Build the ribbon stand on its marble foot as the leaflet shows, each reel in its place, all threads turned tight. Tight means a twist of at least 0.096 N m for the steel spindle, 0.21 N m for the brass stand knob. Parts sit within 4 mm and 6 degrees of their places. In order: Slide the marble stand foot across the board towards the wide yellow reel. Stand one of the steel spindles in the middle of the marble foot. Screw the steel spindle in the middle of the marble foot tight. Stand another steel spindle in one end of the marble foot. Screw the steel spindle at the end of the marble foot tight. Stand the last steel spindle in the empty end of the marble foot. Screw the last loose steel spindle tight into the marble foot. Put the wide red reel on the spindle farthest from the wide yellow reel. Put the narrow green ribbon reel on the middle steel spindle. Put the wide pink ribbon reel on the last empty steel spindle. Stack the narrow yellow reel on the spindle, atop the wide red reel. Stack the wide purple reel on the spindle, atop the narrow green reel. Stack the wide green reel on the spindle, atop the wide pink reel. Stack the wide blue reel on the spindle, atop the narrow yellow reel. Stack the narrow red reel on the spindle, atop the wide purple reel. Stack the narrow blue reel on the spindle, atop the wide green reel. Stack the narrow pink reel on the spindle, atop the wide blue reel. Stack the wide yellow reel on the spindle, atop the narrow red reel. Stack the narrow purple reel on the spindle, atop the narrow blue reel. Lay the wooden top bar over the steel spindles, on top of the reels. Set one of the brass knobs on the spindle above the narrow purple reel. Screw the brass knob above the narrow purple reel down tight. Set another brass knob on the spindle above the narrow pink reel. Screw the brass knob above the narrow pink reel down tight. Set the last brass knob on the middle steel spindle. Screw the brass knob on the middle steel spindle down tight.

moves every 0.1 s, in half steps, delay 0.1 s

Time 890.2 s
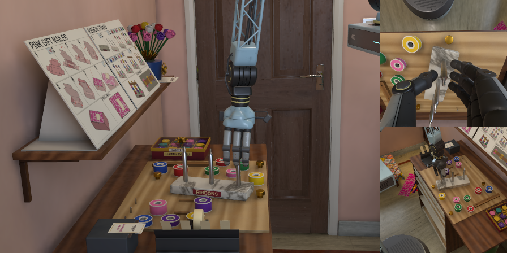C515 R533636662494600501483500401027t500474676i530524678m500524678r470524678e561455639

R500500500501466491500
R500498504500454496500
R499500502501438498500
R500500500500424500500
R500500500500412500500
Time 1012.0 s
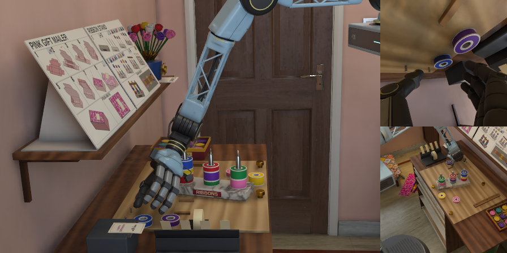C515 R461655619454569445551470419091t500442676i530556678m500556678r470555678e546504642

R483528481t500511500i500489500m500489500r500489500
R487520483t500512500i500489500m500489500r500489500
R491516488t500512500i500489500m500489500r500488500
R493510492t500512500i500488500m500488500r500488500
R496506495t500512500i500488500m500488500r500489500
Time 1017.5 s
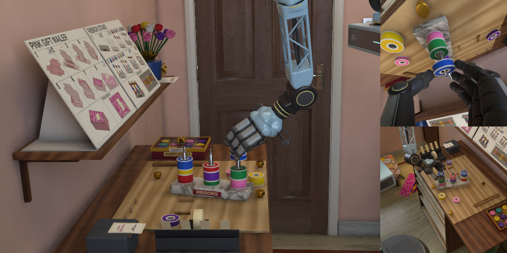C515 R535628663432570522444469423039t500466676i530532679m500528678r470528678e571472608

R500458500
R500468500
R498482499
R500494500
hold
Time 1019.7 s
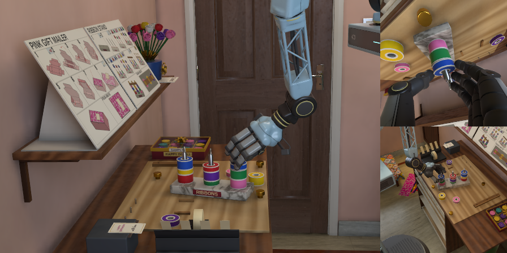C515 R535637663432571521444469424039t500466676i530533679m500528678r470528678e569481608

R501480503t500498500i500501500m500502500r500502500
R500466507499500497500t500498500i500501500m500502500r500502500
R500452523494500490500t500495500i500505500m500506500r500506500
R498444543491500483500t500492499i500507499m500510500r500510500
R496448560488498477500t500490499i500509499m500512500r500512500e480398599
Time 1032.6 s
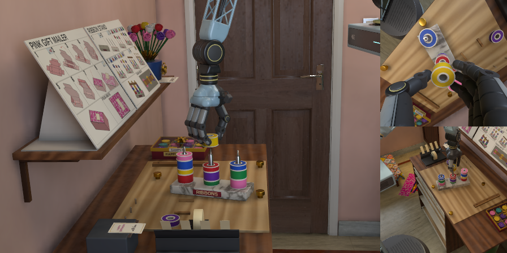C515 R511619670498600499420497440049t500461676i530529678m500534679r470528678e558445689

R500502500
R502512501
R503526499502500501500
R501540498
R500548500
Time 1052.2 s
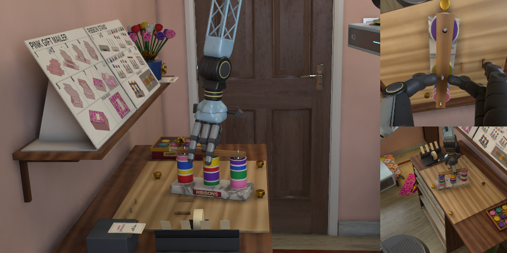C515 R511632670491600501463498407020t500474659i530599675m500518660r470595676e553453684

R500488500t500498500m500502500
R500480500t500496500i500510494m500506500r500512494
R500476500t500494500i500515491m500509500r500517491
R500478500t500492501i500519487m500511500r500518489
Rt500494500r500514490
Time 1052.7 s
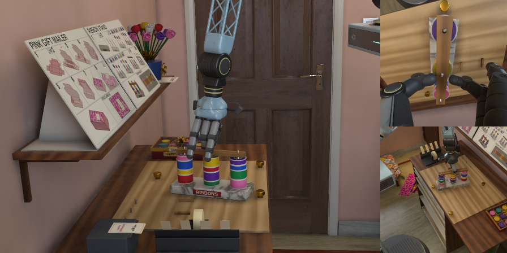C515 R511628670491600501463498407029t500471658i530607670m500523660r470605672e554451685

R502496501t500498499i500510492r500512491
Ri500507494r500510492
R500500500
Rt500500501
Rt500493508i500496503m500507506r500497502
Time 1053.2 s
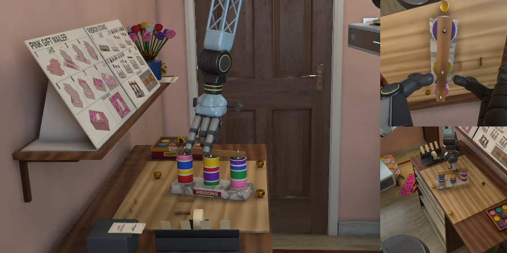C515 R511626670491600501463498407041t500467657i530623658m500531661r470622659e555449685

Rt500477518i500485511m500525516r500491507
Rt500456519i500475517m500546518r500481513
Rt500455512i500473516m500549510r500476513
Rt500467502i500480510
Rt500483498
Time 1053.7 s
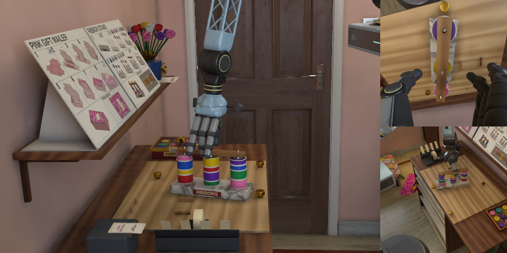C515 R511627670491600501463498407125t500428679i530601673m500576680r470601675e555449685

Rt500490497m500504499r500497500
Rr500499500
R503498502t500499499i500497501m500499500r500498500
R513494514500502500500t500504500i500494501m500495500r500495500
R524488530500504500500t500508500i500491500m500492500r500492500
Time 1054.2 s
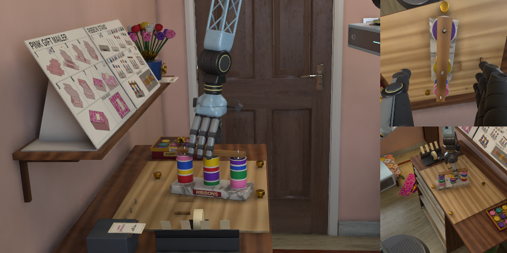C515 R511626670491600501463498407152t500409676i530590678m500589678r470590678e555449685

R544478553499508497500t500510500i500489500m500491500r500490500
R560472571499512497500t500510499i500490499m500490499r500490499
R571474585499514495500t500508500i500490500m500490500r500490500
R575478587499514495500t500506500i500490500m500490500r500490500
R576486592499514495500t500506500i500489500m500490500r500490500
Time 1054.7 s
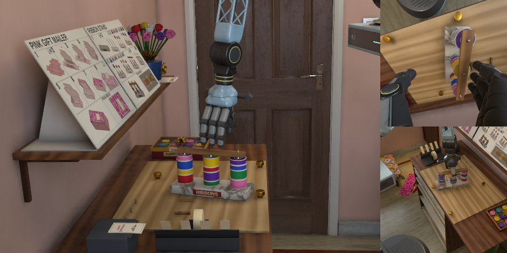C515 R524621685493600501456498410128t500422676i530574678m500574678r470575678e560441693

R576496592500516496500t500506499i500489500m500489500r500489500
R577510590500516496500t500507499i500489500m500489500r500489500
R575524587499514495500t500508499i500489500m500489500r500489500
R571546582499512495500t500509500i500489500m500489500r500489500
R565564579500512496500t500509500i500495500m500489500r500489500
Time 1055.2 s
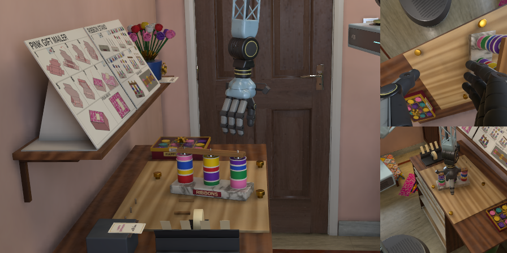C515 R544622709497600501444499417103t500432676i530557678m500558678r470558678e565438708

R560578569499512497500t500510500i500495500m500496500r500495500
R551584559499510497500t500510500i500496500m500496500r500496500
R544584553499508497500t500510500i500496500
R533576542501506498500t500499500i500499500r500498500
R520558521t500504500i500495500m500496500r500495500
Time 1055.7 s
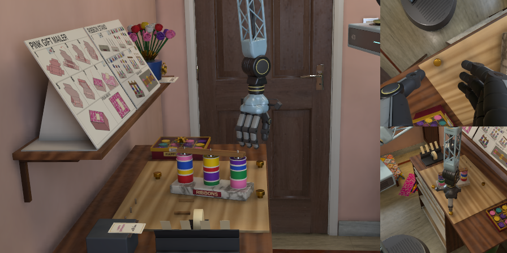C515 R558642727500600499436499423080t500445676i530549678m500549678r470549678e557457718

R509540508t500502500i500499500m500499500r500499500
R502522501t500505500
R501508503500502500500t500502500i500499500r500501500
R500500500t500506500i500497500m500498500r500498500
Rt500502500i500501500m500501500r500501500
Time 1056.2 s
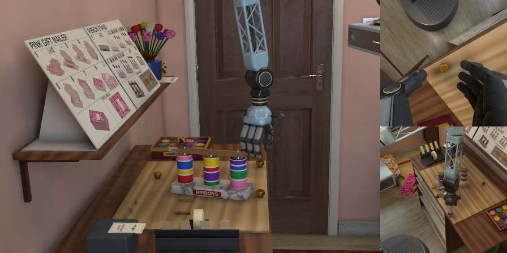C515 R561651730500600500435500424075t500448676i530547678m500547678r470547678e552467718

hold
hold
R499516502t500503500i500495500m500496500r500496500
R500532500t500507500i500491500m500492500r500492500
R500540500t500510500i500489500m500489500r500489500
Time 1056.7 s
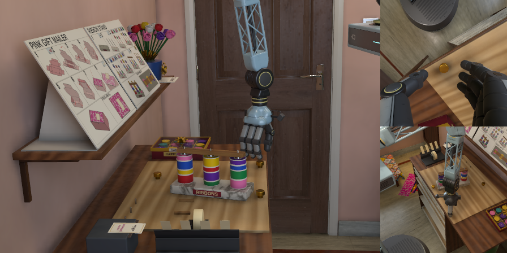C515 R561652730500600500434500425072t500451676i530546678m500547678r470547678e552468718

R498536499t500512500i500489500m500488500r500488500
R500530500t500512500i500488500m500488500r500488500
R501524498t500512500i500488500m500488500r500488500
R501516498t500512500i500488500m500488500r500489500
Rt500512500i500495500m500494500r500495500
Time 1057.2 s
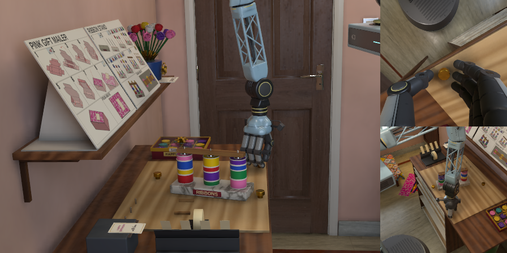C515 R561661730500600499434500425040t500466676i530529678m500529679r470529678e549478717

R500502500t500506500i500495500m500494500r500495500
Ri500499500m500498500r500499500
Rt500506497i500496499m500495498r500497499
Rt500512495i500494498m500492497r500495498
Rt500514495i500493498m500491497r500494498
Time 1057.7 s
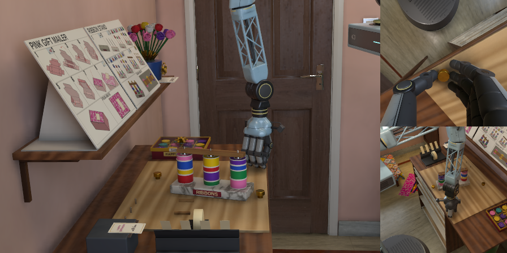C515 R561662730500600500434500425025t500475676i530522678m500524679r470522678e548479717

Rt500511496m500490497
Rt500511496i500497499m500487496r500496499
R500496500t500509497m500486496
R500480500500498500500r500499500
R498462496500496500500t500508498
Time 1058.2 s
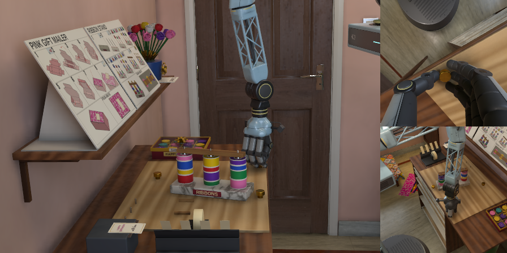C515 R561662730500600500434500425024t500479675i530515676m500525679r470515676e548479716

R493452484500484500500t500507498
R488450468500470500500
R480448454500458500500t500507498i500501501m500487497
R478446446500450500500t500506499m500488497r500501501
R477446443500446500500
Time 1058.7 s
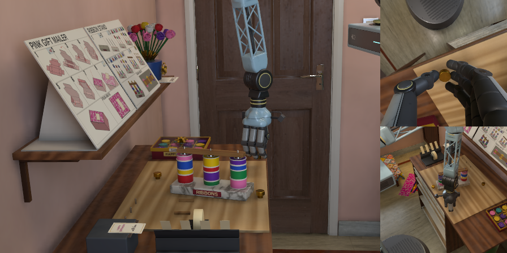C515 R559650724500600500451500413024t500478675i530515676m500525679r470515676e550467710

R475446442500444500500t500505498m500490497
R474448441500444500500t500505498i500501500r500501500
R476452440501444498500t500503498i500502500m500491497r500502500
R476454440501444498500t500503499
R474456441500444500500m500490497
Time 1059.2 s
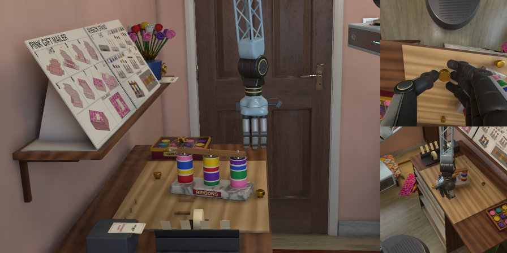C515 R552637708500600500500500400024t500477676i530516677m500525679r470517677e554452696

R474456441500444500500t500506498i500499500m500490497r500499500
R475458439498442499500t500508498m500489497
R476460440498442499500e531474582
R474460444499442502500i500499500r500499500e529482574
R473466438499442502500t500507498m500490497e519492555
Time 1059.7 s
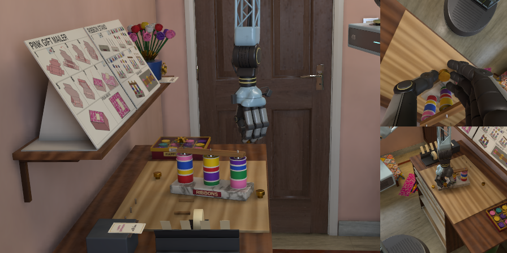C515 R546625692500600501551500414024t500477676i530516677m500524679r470517677e561442703

R472472436498442499500t500506498e510500538
R474480437498442499500t500505498i500501500m500491497r500501500e501508522
R474486437498440499500t500504498
R474494437498440499500t500504499
R474498437500442500500m500490497
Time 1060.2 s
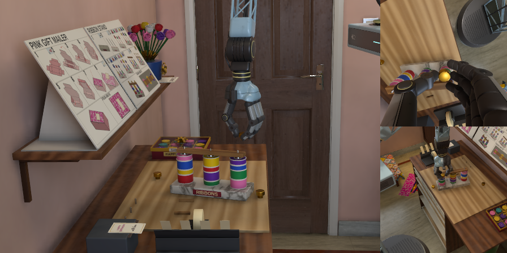C515 R539618676500600500588500453024t500477676i530516677m500524679r470517677e563442711

R476500445499448502500t500506498
R480502454499456502500t500507498i500499500m500490497r500499500
R489510471498472499500
R495516485498484499500
R497512494
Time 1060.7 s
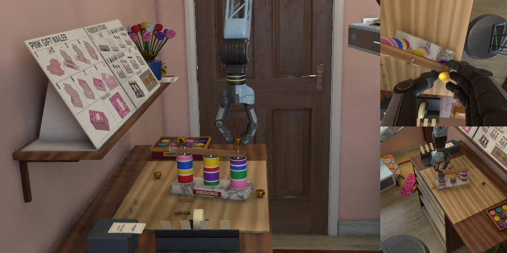C515 R534619662500600500600500494024t500476676i530516677m500524679r470517677e559448710

hold
Rt500505498i500501500m500491497r500501500
R502500501
hold
R502504501499500502500m500490497
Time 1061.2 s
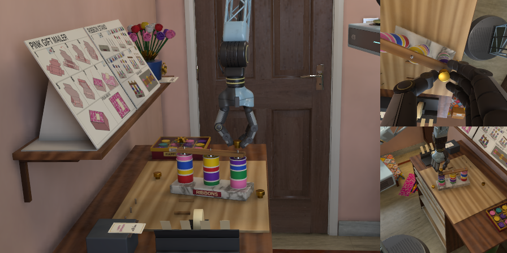C515 R533621662500600500600500497024t500476676i530516677m500524679r470517677e558450710

R504508500t500507498r500499500
R504510500i500499500m500489497
R502510501
R500510500
R500508500
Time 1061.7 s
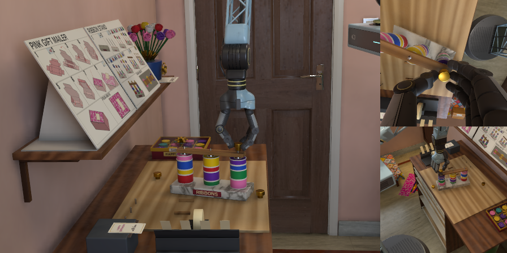C515 R534623662500600499600500497024t500476676i530516677m500524679r470517677e558451709

R500506500
Rt500507498i500501500m500491497r500501500
Rt500506498m500492497
hold
R500502500500504500500m500491497
R500502500500522500500
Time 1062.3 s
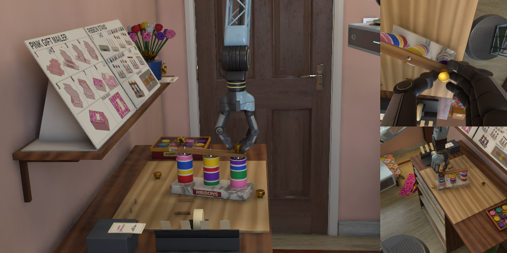C515 R534624662500600499600500497024t500476676i530517677m500523678r470518677e557451708

R503502499500544500500t500508498i500499500r500499500e499496486
R503500499500566500500
R502500501500582500500m500490498
R503500499500592500500
R501500498501594498500
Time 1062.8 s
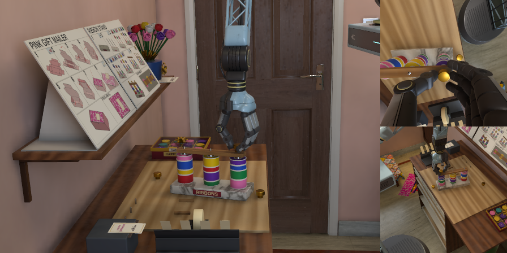C515 R534624662499600499584500446024t500476676i530516677m500523678r470517677e557449703

R501500498501596498500t500507498i500501500m500491497r500501500
R502500501500600500500t500506498m500492497
R502500501500604500500
R502500501500608500500t500505498
R502500501500610500500t500506498
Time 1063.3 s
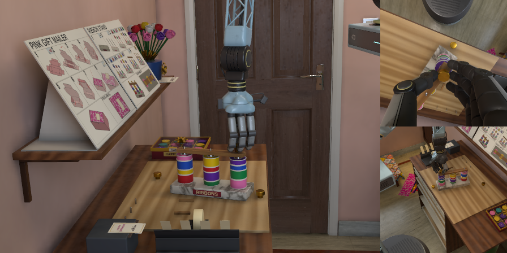C515 R534624662500600500508500400024t500475676i530517677m500523678r470518677e558445689

R500500500500612500500
R500500500501612498500t500507498m500490497
R502500501501610498500i500499500r500499500
R502500501500610500500
R502500501500610500500
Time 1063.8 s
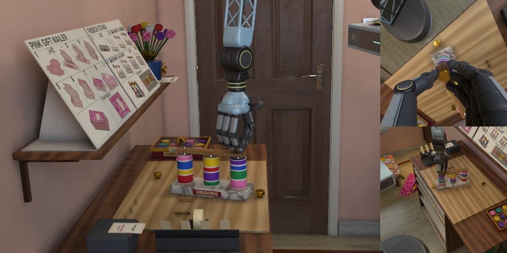C515 R534624662500600500419500442024t500476676i530517677m500524678r470517677e559443676

R502500501500610500500m500491498
R502500501500610500500t500506498
R502500501500610500500i500501500r500501500
R500500500500610500500t500505498
R501500503500610500500
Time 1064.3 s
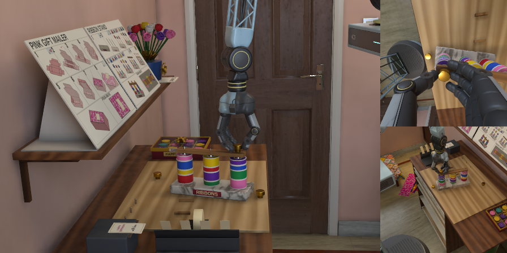C515 R534624662500600500408500539024t500476676i530516677m500524679r470517677e560442667

R502500501500610500500
R502500501500610500500m500491497
R502500501500610500500t500507498i500499500
R502500501498610499500m500491497r500499500e503502479
R502500501498610499500t500508498
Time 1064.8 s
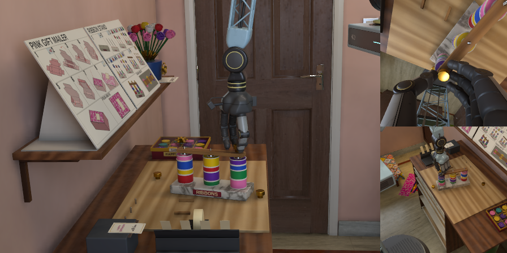C515 R534624662500600500486500599024t500475676i530517677m500523678r470518677e562442660

R502500501500610500500m500491497
R502500501501610498500e506504462
R503500499500610500500
R502500501500610500500
R503500502500610500500t500507498i500501500m500492498r500501500
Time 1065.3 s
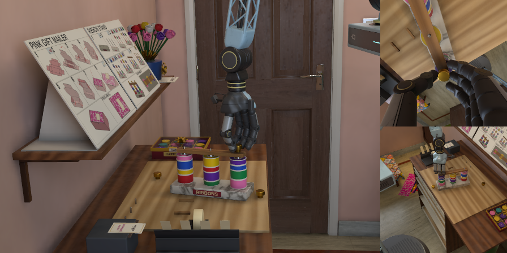C515 R534624662500600500577500564024t500475676i530516677m500523678r470517677e563443652

R503500499500608500500t500507498
R502500501500606500500t500506498
R502500501500602500500
R503500499501598498500
R503500499501584498500t500507498
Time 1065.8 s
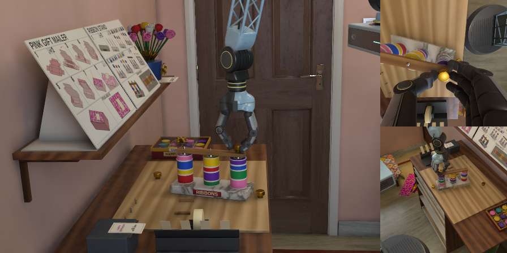C515 R534624662500600500596500472024t500475676i530517677m500523679r470518677e566446637

R502500501500566500500
R502500501500540500500
R502500501500516500500
hold
hold
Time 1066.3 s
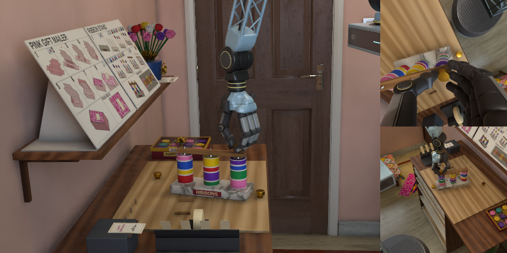C515 R534624662500600500576500435024t500475676i530517677m500523679r470518677e569449629

Rt500505498m500495498
Rt500501500m500499500
R502498501500496500500t500499500m500501500
R502498501500492500500i500501500r500501500
R500500500500480500500t500499500i500502500m500501500r500502500
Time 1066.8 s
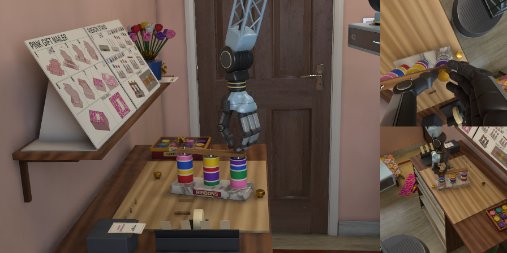C515 R534624662500600500577500436027t500474677i530517677m500524679r470518677e569449629

R500500500500464500500t500499500i500502500m500501500r500502500
R498500499500438500500t500496500i500504500m500504500r500504500
R499500497500416500500t500493500i500509501m500506500r500509501
R498500499500404500500t500492499i500512501m500507499r500511501
R498500499500398500500t500495499r500509501
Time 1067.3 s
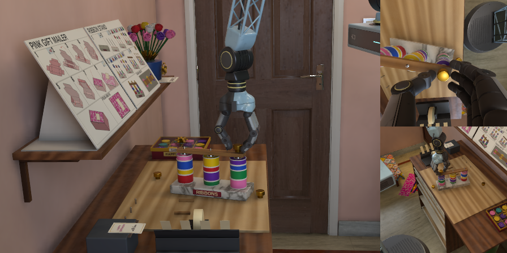C515 R534624662500600500599500483036t500469677i530524677m500529679r470525677e567447635

R498500499500394500500t500498499
R498500499500392500500i500503500
R498500499500392500500
R501500498500390500500r500501500
R503498499500390500500
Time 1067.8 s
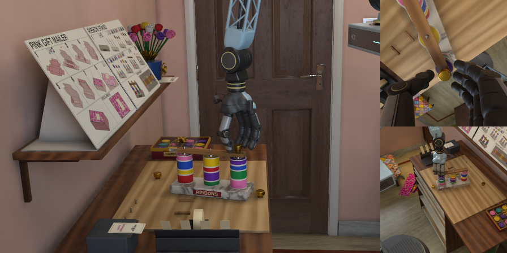C515 R534624661500600501568500573043t500466676i530532678m500532678r470531678e564444648

R502498501500392500500
R502500501498392499500
R503502499498390499500
R504500500500390500500
R503500502500392500500
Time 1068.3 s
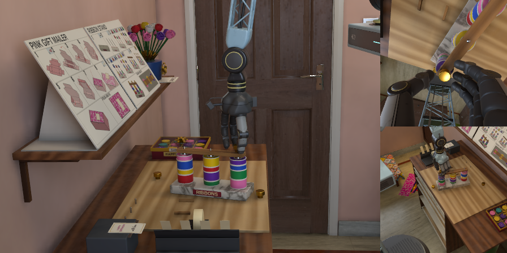C515 R534624661500600500473500596043t500466676i530532678m500532678r470532678e562443659

R503500502500392500500
R502500504500392500500
R502500504500390500500
R501498503500390500500
R501500503500392500500
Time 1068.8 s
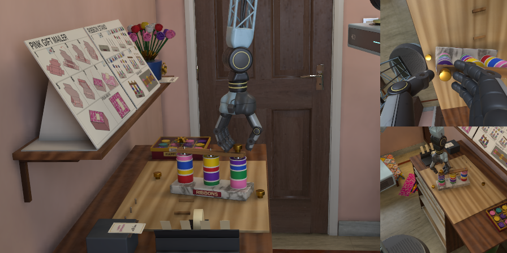C515 R535624662500600500404500527043t500466676i530532678m500532678r470532678e560442666

R500500504501392498500
R501500503501392498500
R499500502500390500500e496502544
R499500502500390500500
R497500505500390500500
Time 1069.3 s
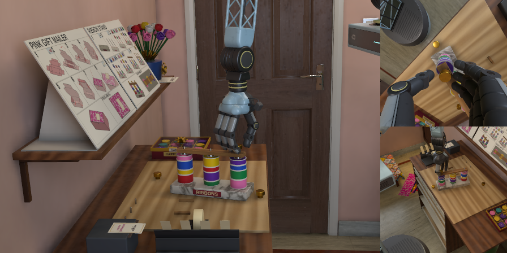C515 R535624662500600500426500433043t500466676i530532678m500532678r470532678e559443674

R496500502500392500500
R497500501500392500500
R497500501500392500500
R499500502501394498500
R498500499501398498500
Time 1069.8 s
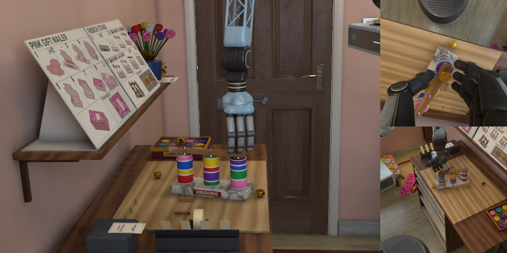C515 R534624663500600501517501402043t500466676i530532678m500532678r470532678e558445687

R498500499498402499500
R498500499498404499500
R498498499500406500500
R499500497500410500500
R500500496498422499500
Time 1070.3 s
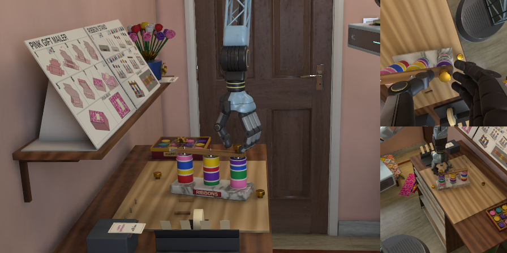C515 R534624662500600501588500452043t500466676i530532678m500532678r470532678e557449702

R498500499498438499500
R499500502500462500500
hold
hold
hold
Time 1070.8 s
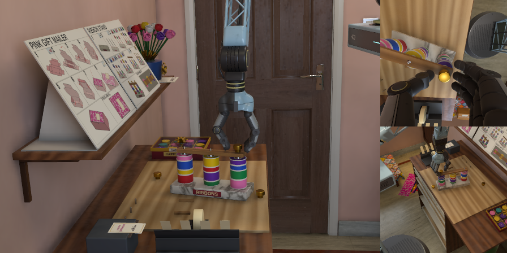C515 R533624662500600501599500489043t500466676i530532678m500532678r470532678e557452708

Rt500501500i500499500m500499500r500499500
Rt500504500i500496500m500496500r500495500
Rt500508500i500492500m500492500r500492500
Rt500510500i500490500m500490500r500490500
Rt500505500i500495500m500495500r500495500
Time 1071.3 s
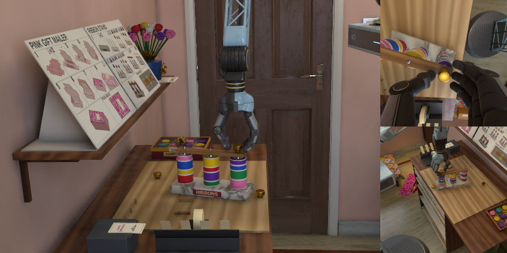C515 R533624662500600501599500489033t500470676i530527678m500527678r470526678e557452708

Rt500505500i500495500m500501500r500495500
Rt500502500i500499500m500499500r500499500
Rt500509497i500496499m500494499r500495499
Rt500515494i500493497m500490497r500493497
R500500500499518502500t500516494m500489497r500492497
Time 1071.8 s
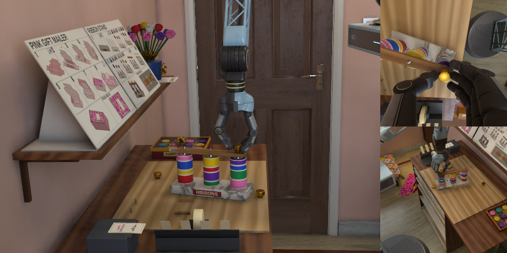C515 R533624662500600501599500489025t500477675i530520677m500525678r470520678e557452708

R500498500499540502500i500494499m500488497r500494498e501494489
R503498499500564500500t500512496i500497500r500497500
R503498499500580500500t500511496i500499500r500499500
R503498499500590500500t500510496i500501500m500489497r500501500
R503498499500594500500t500508498i500502501m500490498r500502501
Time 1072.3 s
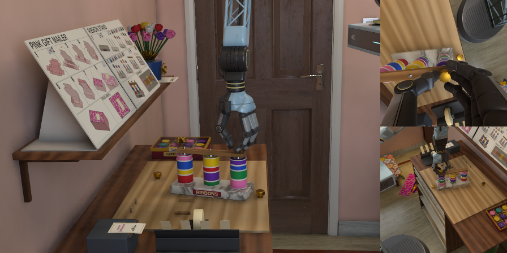C515 R533624662500600500581500442024t500479675i530514675m500525678r470513676e557450704

R503498499500596500500t500507498
R503500499500600500500i500502501r500502501
R503500499502604501500t500506498m500491498
R503500499502606501500t500505498i500502500m500492498r500502500
R503500499500608500500m500493498
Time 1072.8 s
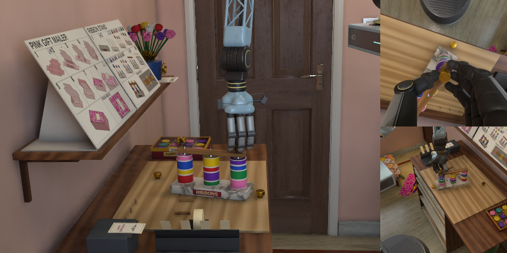C515 R534624662500600500503500400024t500478675i530516677m500525679r470515676e558445689

R503500499500610500500t500504499
R503500499500610500500t500505498m500492497
R501500498500608500500t500506498
R501500498500608500500m500491497
R501500498501608498500t500508498i500499500r500499500
